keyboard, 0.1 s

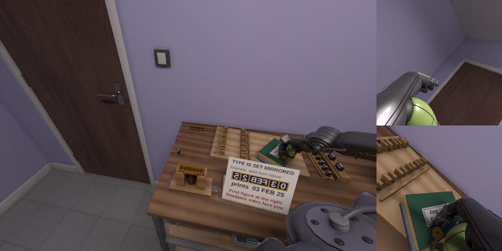R 422 502 454, 0 100 -1, 14 0 99, 24, tips 16 27 124, 23 66 125, 7 67 125, -10 40 65, -21 39 59. L -492 80 -24, 14 -13 98, 92 38 -8, 96, tips 15 12 123, 21 -106 124, 4 -106 125, -13 -107 122, -28 -104 102. Base. Head -33 36. Camera 573, 0 59 81, 100 0 0

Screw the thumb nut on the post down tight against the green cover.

R> r1 z10 thumb 0 -1 0 index 0 1 0
